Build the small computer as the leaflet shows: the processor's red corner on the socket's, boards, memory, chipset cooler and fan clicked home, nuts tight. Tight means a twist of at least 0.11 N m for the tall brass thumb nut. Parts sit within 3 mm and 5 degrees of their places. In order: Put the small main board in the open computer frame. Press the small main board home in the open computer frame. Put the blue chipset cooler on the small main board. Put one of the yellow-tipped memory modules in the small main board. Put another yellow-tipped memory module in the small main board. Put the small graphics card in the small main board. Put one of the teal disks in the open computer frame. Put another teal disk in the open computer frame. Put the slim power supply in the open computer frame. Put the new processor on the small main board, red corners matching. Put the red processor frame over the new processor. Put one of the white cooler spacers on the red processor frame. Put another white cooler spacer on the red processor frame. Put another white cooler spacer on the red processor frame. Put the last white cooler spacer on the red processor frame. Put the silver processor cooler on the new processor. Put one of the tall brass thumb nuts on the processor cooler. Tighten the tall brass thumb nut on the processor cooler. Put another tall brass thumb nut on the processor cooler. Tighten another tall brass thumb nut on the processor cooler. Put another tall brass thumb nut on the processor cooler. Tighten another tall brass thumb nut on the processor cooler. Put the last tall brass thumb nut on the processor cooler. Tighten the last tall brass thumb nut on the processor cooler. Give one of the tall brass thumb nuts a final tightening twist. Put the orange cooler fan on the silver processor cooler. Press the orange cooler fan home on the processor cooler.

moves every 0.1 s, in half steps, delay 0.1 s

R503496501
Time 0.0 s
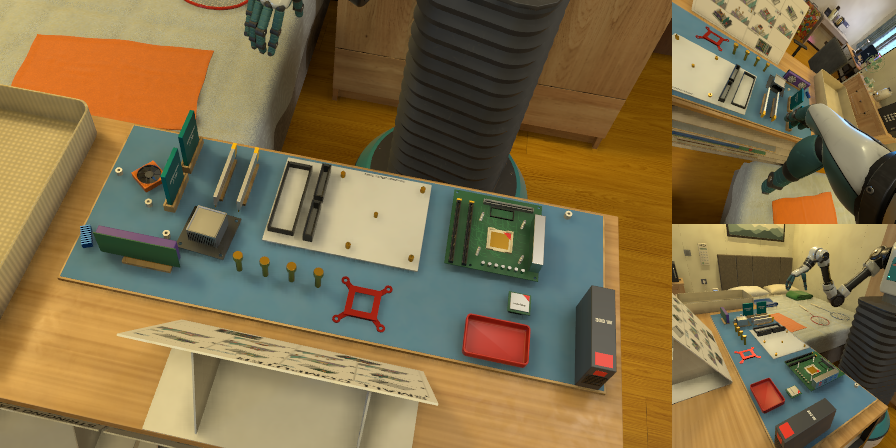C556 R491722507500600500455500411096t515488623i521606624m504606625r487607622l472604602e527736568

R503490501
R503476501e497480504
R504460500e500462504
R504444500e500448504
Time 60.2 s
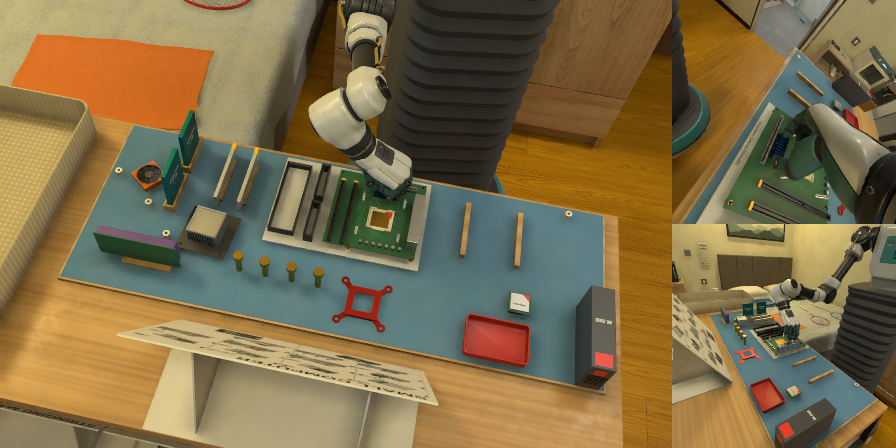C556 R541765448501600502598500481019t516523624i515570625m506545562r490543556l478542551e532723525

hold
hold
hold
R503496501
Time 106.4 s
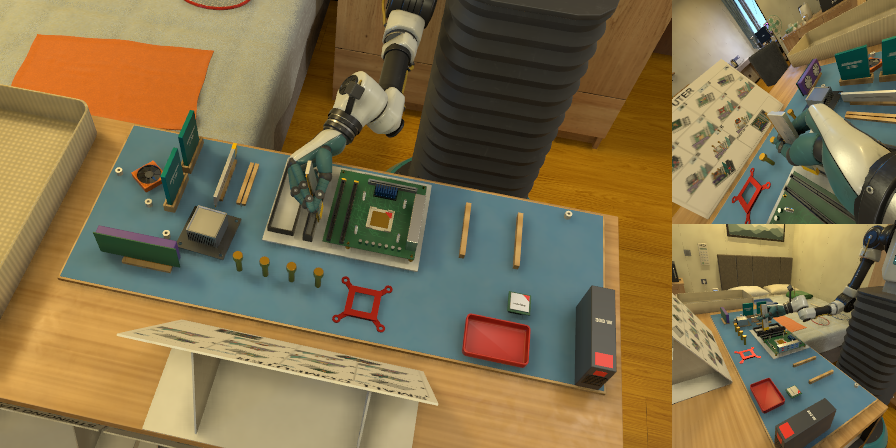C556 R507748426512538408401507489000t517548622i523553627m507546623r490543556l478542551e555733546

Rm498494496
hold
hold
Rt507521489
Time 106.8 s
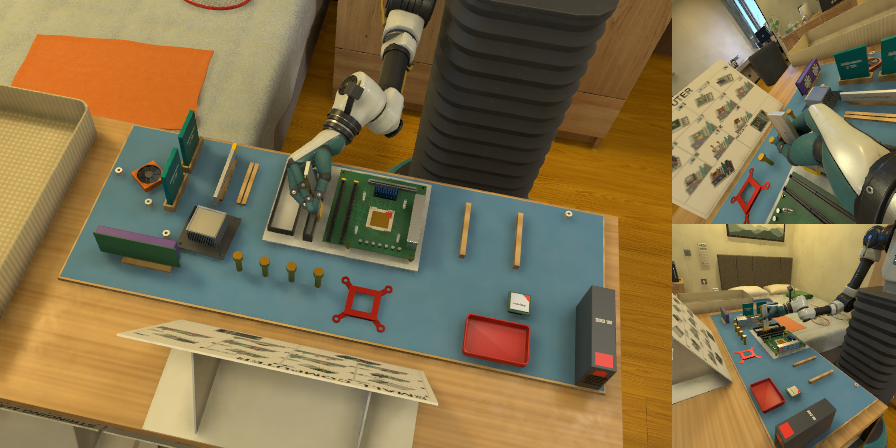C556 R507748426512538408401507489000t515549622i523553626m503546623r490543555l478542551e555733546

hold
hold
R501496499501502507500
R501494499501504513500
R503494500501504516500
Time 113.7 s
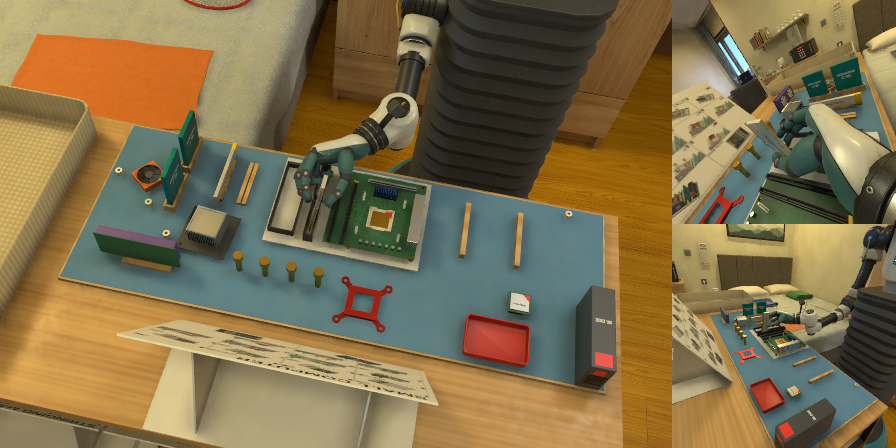C556 R509754435476537410403484519014t516534622i523563624m506563623r490540565l479539558e563734549

R501496499500502500500t499492502i500504501m500505502r500500502l500500501
R501496499
Rr500500502
Rt500496501
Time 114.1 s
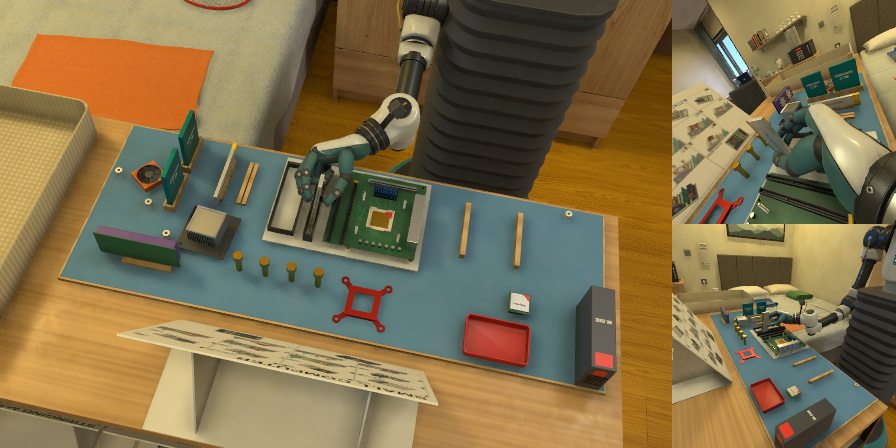C556 R509754435475537410403484520024t515527624i523566625m506567625r490540566l478539559e564734548

hold
hold
R500498500500500497500
R499500501502500496500
R496498501500500494500
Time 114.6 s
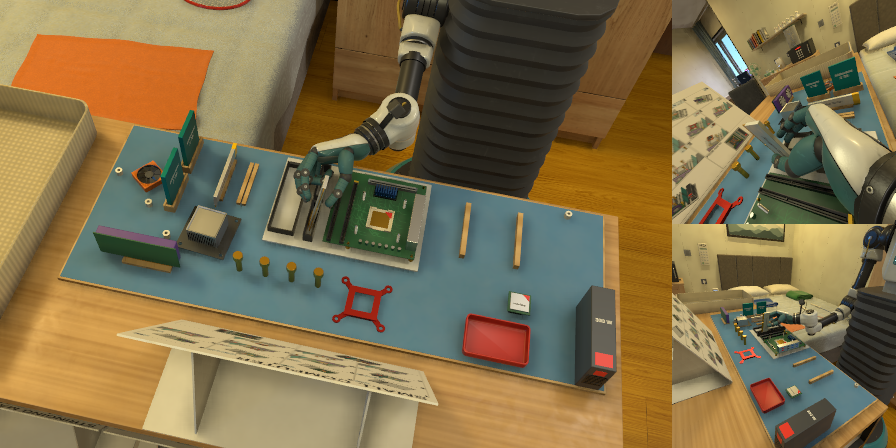C556 R509755435476538411403486520026t515526624i523567625m506567625r490540566l478539559e564734548

R496498501500500494500
hold
hold
hold
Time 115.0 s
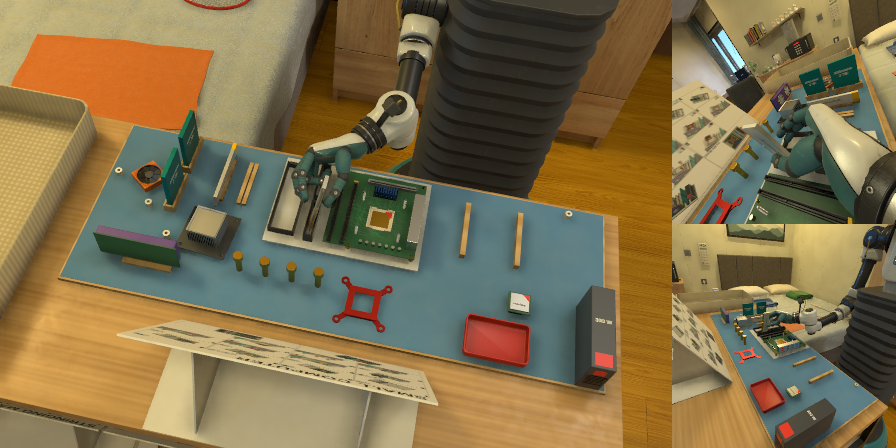C556 R508755435477539411403488520026t515526624i523567625m506567625r490540566l478539559e563734549

Rt500505500i500497500m500495500
hold
Rt500505500i500497500m500495500
Rt500504500i500497500m500495500
Rt500504500i500497500m500495500
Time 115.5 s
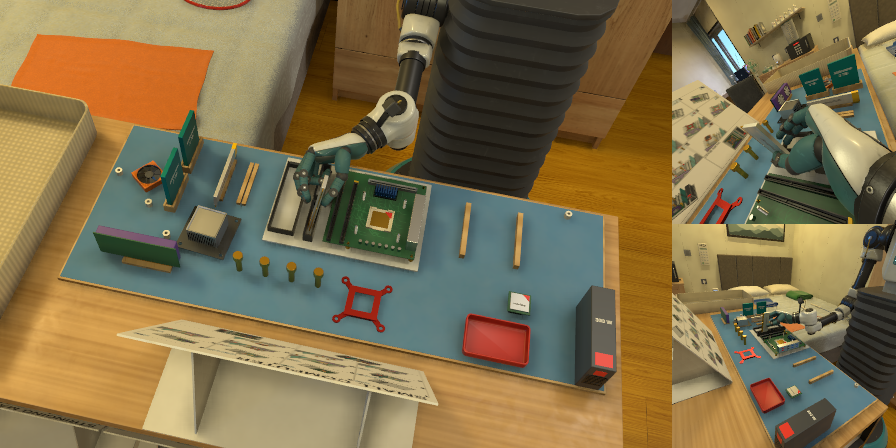C556 R508755435477539411403488520015t515532624i523563625m506561625r490540566l478539559e563734548

Rt500504500i500496500m500495500
Rt500504500i500496500m500495500
Rt500504500i500496500m500495500
Rt500504500i500496500m500495500
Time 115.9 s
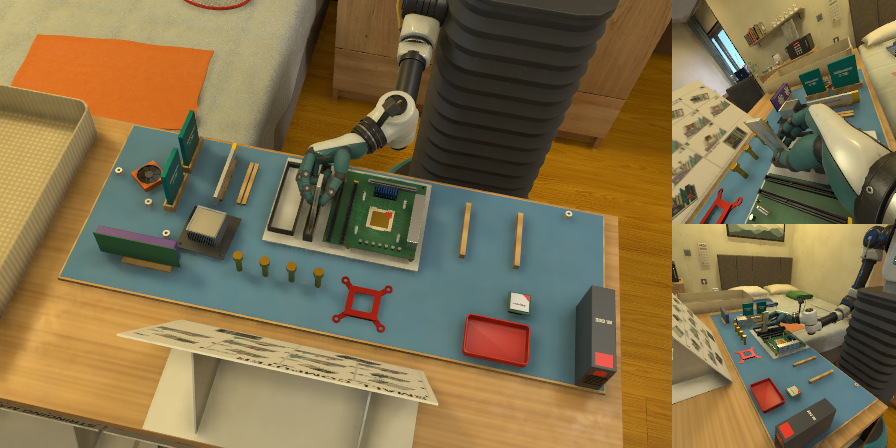C556 R508755435477539411403488520006t515536625i523558625m506556626r490540566l478539559e563734548

Rt500499500i500496501m500500499
Ri500496500
Ri500494500
Rt500506498i500498499m500497499
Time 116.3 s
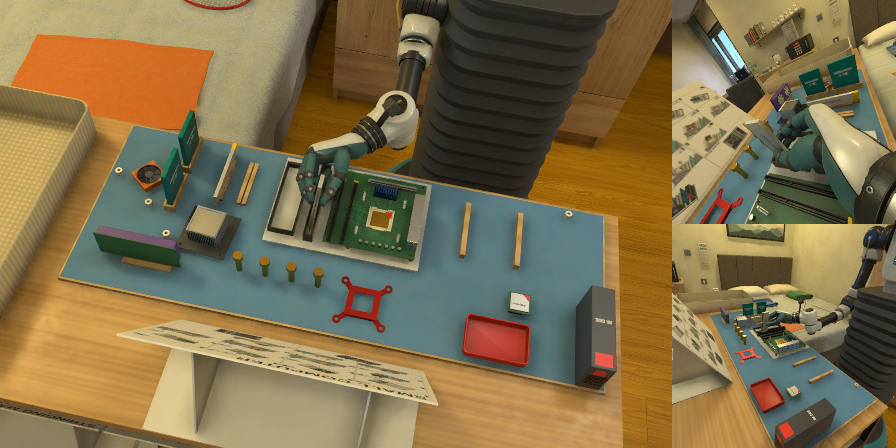C556 R508755435477539411403488520006t515534625i524554626m506556625r490540566l478539559e563734549

Rt501512497i499498499m500495499r500500498l500500499
Rt501517495i499496498m500493498r500500497l501500497
Ri499494497
Rt501513496m499493497r500500497l501501497
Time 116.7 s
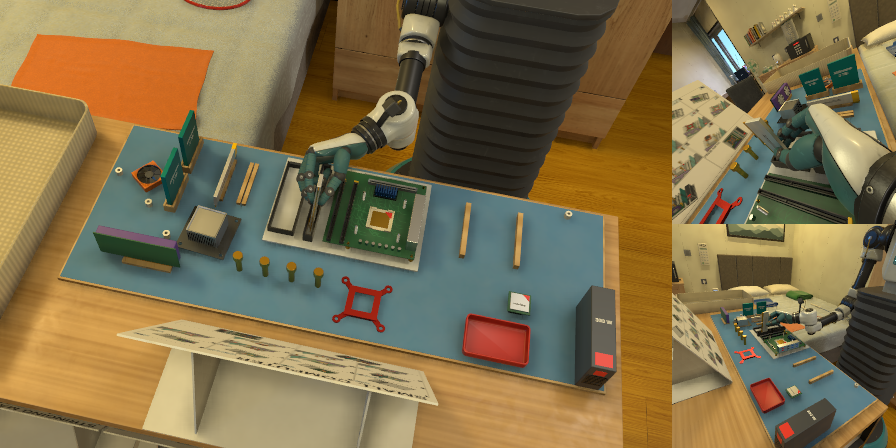C556 R508755435477539411403488520002t515538624i524555626m507555626r490540564l479539557e563734549

Rr500500497
Rr500500497l500500498
Rr500500497l500500498
hold
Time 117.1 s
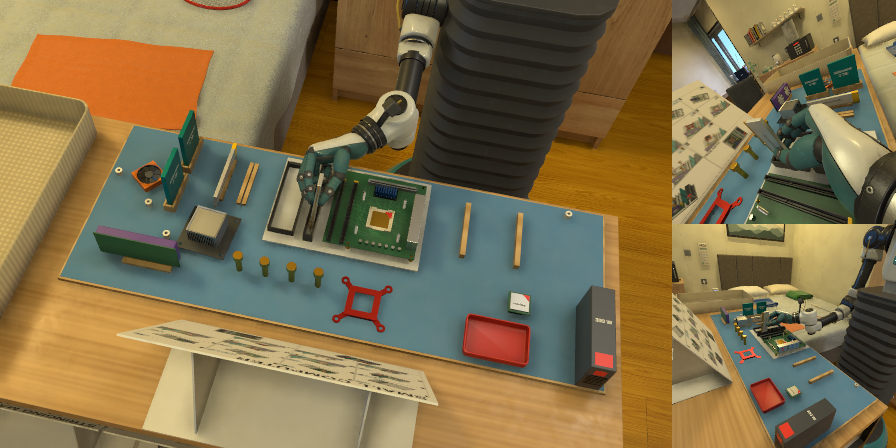C556 R508755435477539411403488520002t515537624i524555625m506554625r490540560l479540554e563734548

Rm500493496r500501497l500501498
R503492500
R503486500
R503478500r499501498l500501499
R506472500
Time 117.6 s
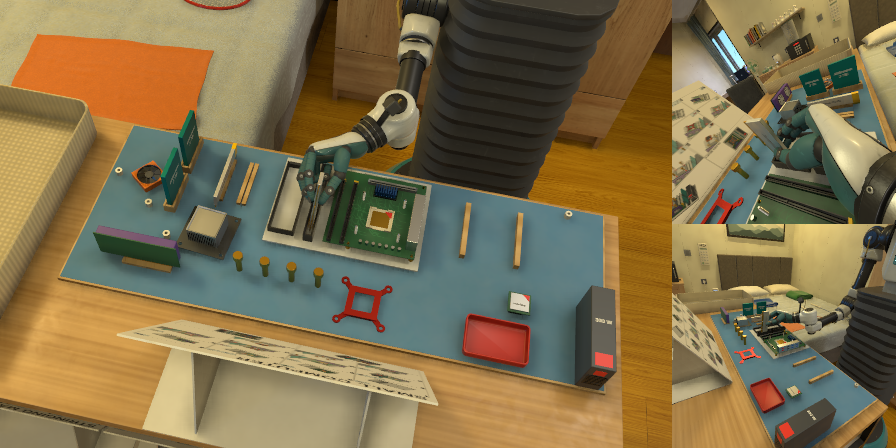C556 R508753435477539411403488520002t515537625i524555625m506554625r490541557l479541552e564734549

R506466500
R504464496503500500500
R498466480511502498500
R492472461520502495500
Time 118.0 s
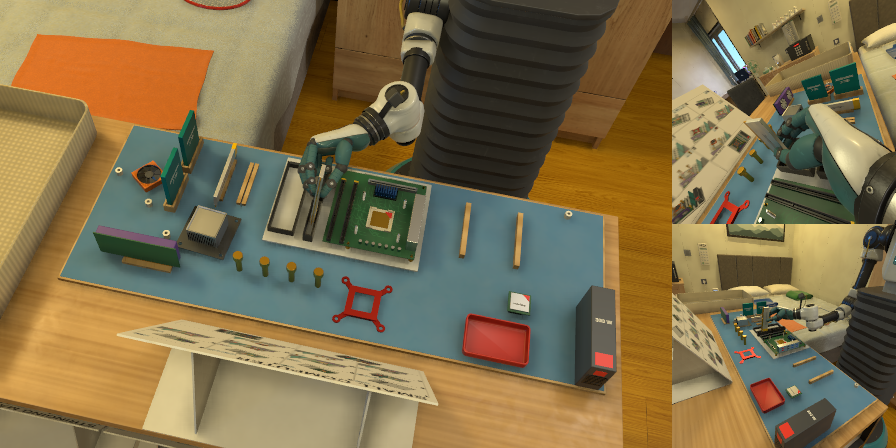C556 R508747435477540411403488520002t515537625i524555625m506554625r490542556l478542551e566734547

R488480446529502493500
R487488439534502490500
R489490437539502489500
R490492441539502489500
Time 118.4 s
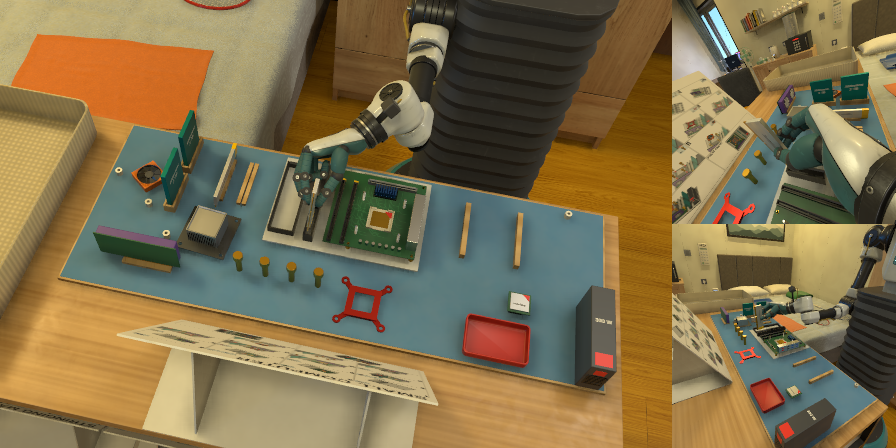C556 R506745423479562424402490518002t515537625i524555625m506554625r490542556l478542551e566731529

R493492447537502490500
R495494453537502490500
R498496462537502490500
R501494469537502490500
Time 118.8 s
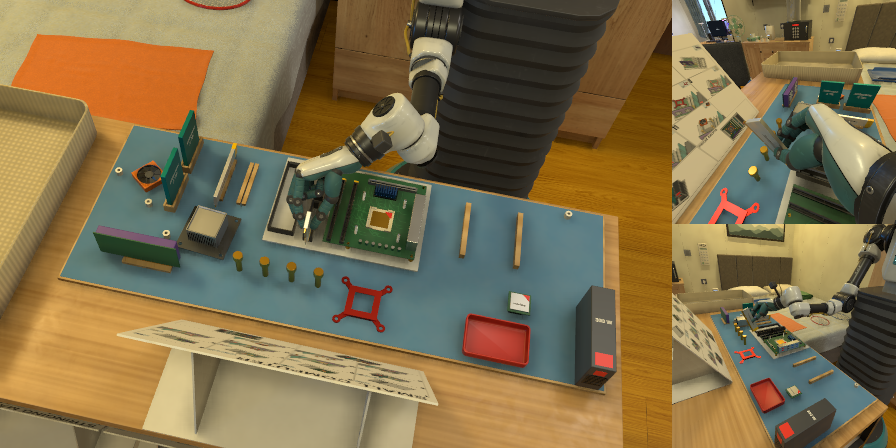C556 R504745414483579441402491517002t515537625i524555625m506554625r490542556l478542551e563722511

R504496478537502490500
R508496485537502490500
R512498495537502490500
R515500502537502490500
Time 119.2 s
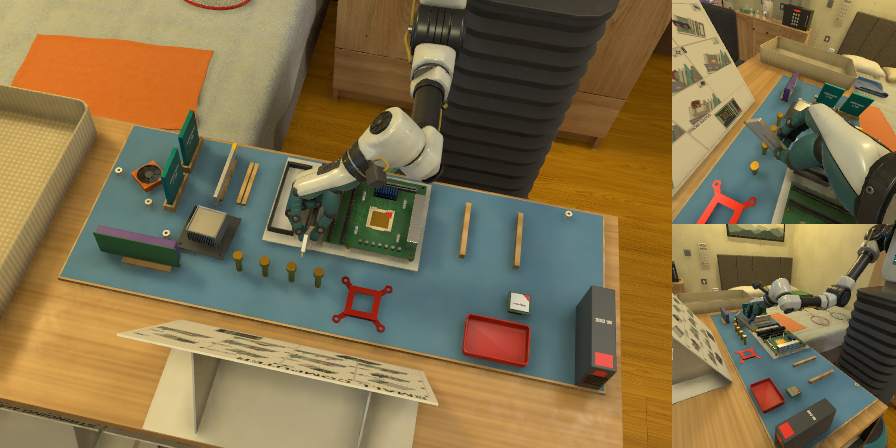C556 R505746410488593464402494517002t515537625i524555625m506554625r490542556l478542551e562712498

R518502511537502490500
R522502518537502490500t502513495m499492496r500501499l500500499
R527504527537502490500
R529506535537502490500
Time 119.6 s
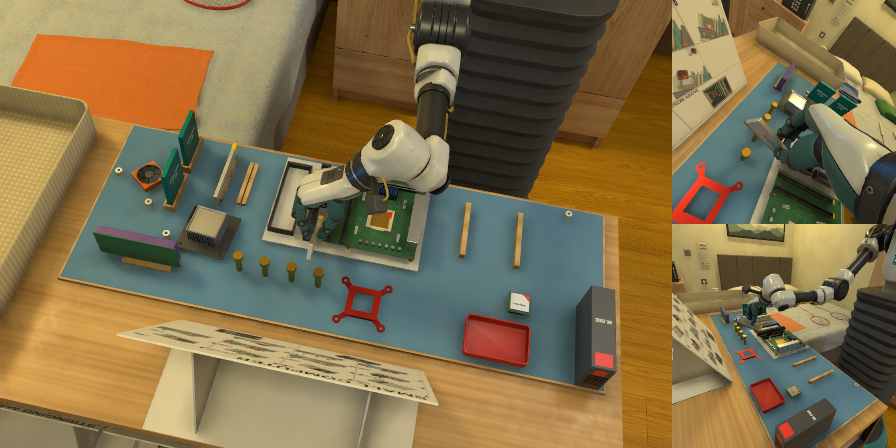C556 R509748414494599490401496517002t516537624i524555625m506554625r490542556l478542551e562704491

R533508543536502489500
R536508548537502490500
R537512553537502490500
R538516554537502490500
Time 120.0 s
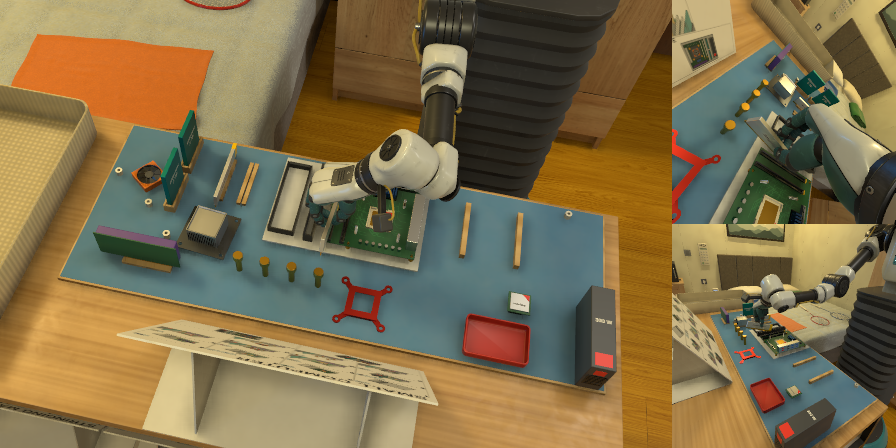C556 R515750423501599516401498517002t516537624i524555625m506554625r490543555l478542550e564701489

R538522554534502490500
R534526550530502492500
R521522535520500495500
R510514517509500498500
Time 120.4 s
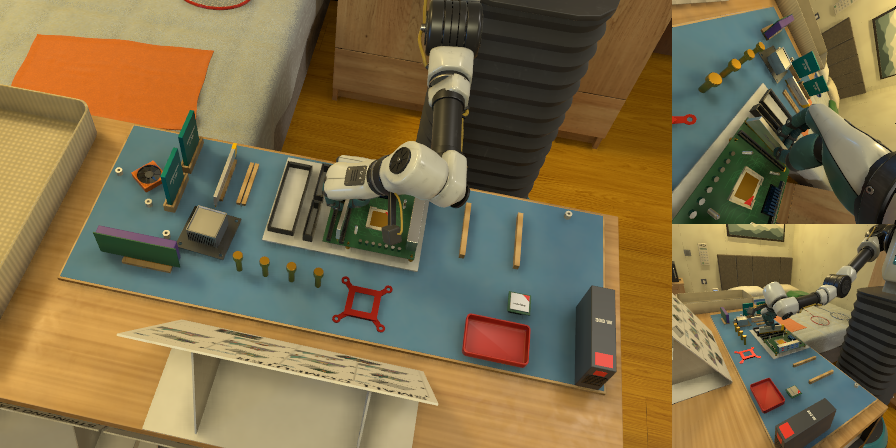C556 R522755435507592538402500518002t516537624i524555625m506554625r490543555l478542550e566702489

hold
hold
hold
hold
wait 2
